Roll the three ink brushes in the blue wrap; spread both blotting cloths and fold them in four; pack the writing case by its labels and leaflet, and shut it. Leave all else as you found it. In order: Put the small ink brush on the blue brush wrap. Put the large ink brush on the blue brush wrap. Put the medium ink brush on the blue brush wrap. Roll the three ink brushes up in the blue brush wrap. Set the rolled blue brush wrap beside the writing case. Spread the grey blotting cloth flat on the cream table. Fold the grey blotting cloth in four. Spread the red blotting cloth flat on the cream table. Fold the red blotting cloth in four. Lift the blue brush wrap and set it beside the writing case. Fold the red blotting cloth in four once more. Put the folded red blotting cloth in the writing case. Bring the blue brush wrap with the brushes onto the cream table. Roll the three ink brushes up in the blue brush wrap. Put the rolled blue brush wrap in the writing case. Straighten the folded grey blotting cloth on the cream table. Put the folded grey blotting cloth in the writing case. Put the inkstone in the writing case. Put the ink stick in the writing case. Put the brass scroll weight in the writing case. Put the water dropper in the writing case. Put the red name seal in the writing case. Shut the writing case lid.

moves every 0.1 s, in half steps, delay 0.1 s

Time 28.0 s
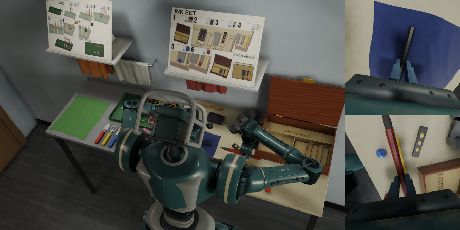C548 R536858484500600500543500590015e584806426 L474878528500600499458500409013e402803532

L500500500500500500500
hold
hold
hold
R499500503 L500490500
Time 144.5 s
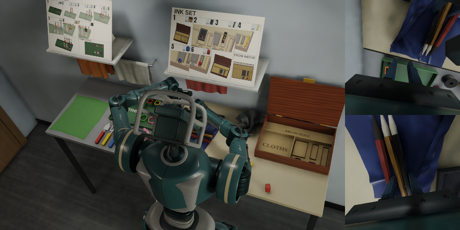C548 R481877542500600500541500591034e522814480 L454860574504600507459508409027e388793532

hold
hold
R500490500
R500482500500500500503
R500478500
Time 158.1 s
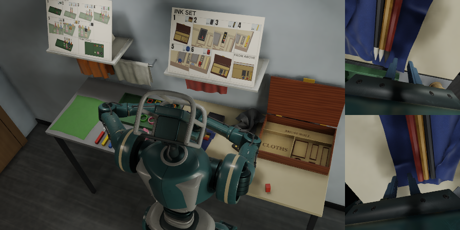C548 R477873522500600500550500586027e536820474 L444873540500600500459500409027e374796526

hold
hold
R500506500500502500500 L501508502
R500514500500504500497 L501516504500500500497
R500522500500506500500 L501522504
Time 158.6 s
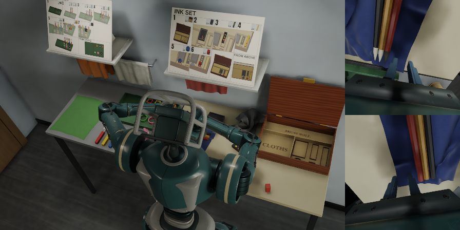C548 R477874522500600500551500586027e535821474 L445874540500600500459500409027e374797526

R499524498500506500500 L501524504
R499520498 L501522504
R500514500500504500500 L501516502
R500508500 L501508502
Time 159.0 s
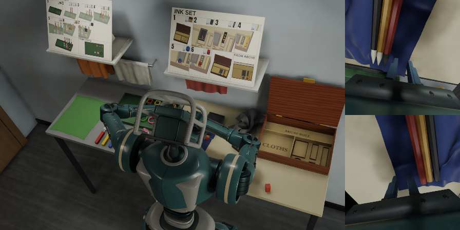C548 R477878522500600500554500584024e535822473 L445878541500600500459500409024e376799526

hold
R500502500
hold
R500502500500500500494 L500504500500500500494
hold
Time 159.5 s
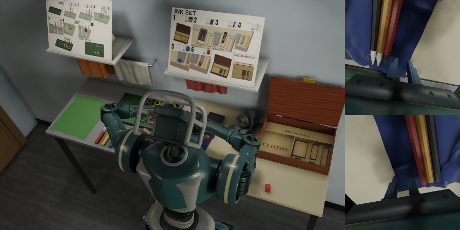C548 R477878522500600500555500583023e535823473 L445879541500600500459500409024e376799526

L500504500500500500494
hold
R500502500499500498493 L498504501500500500493
hold
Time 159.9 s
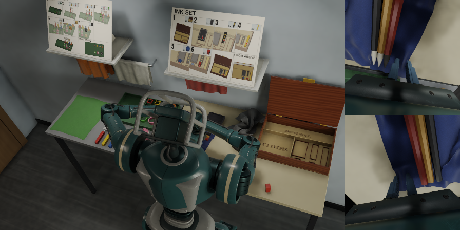C548 R477878522500600500555500583011e534822473 L445879541500600500459500409012e376799526

R501502502500500500500
hold
hold
R500502500500500500494 L498504501500500500494
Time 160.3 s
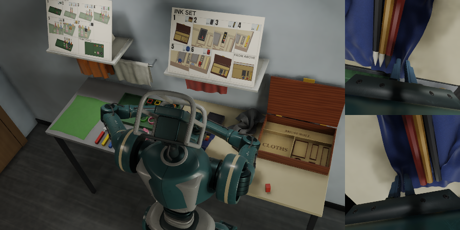C548 R477878522500600500555500584011e534822473 L445879541500600500459500409012e376799526

R500502500500500500494 L498504501500500500494
hold
hold
hold
hold
hold
hold
hold
hold
hold
hold
hold
hold
hold
hold
L500504500
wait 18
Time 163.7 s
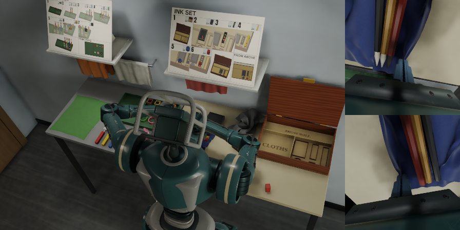C548 R477878522500600500555500583002e535822473 L445879541500600500459500409003e376799526

hold
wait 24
R501498497 L499500496
R500496494 L498498494
R498494490 L498496490
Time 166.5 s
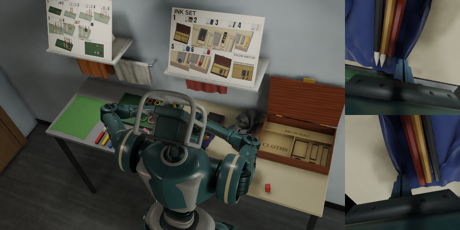C548 R477878521500600500555500583002e535823473 L445879541500600500459500409002e375799526

R499494487 L497494488
R500496483 L497494482
R500498478500498500500 L498496477500500500495
R500498472500496500500 L497498469500498500500e495494498
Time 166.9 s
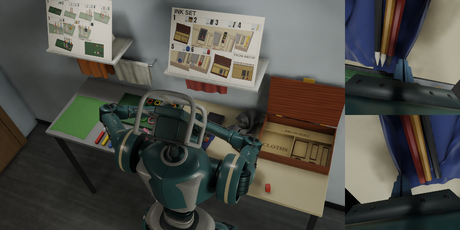C548 R477877518500600500555500584002e537823471 L444877537500600500459500409002e374799525

R501498465500496500500 L496500463
R500498461500494500500 L498500458500496500500
R501500459499494498500 L498500451
R501500459500494500500 L499500453498496501500
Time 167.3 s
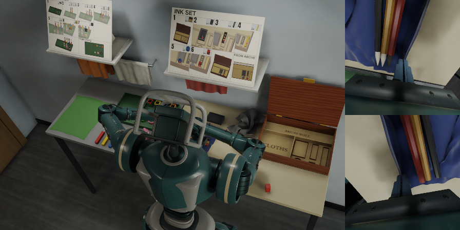C548 R477877510500600500551500586002e540825469 L444877529500600500461500408002e372799524

R501500459498494501500 L497500454
R503500463498492501500 L498500458500498500500
R502500467 L498500462500498500500
R501500474500496500500 L499500470
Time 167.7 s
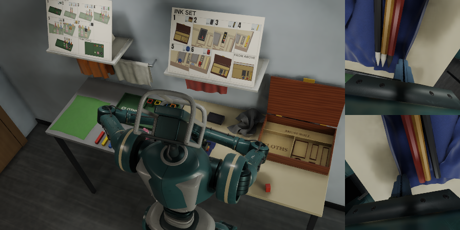C548 R478877502500600500547500588002e544826466 L444877519500600500463500407002e372800524

R499500481500496500500 L498500479500498500500
R500500489 L499500487
hold
L500500500
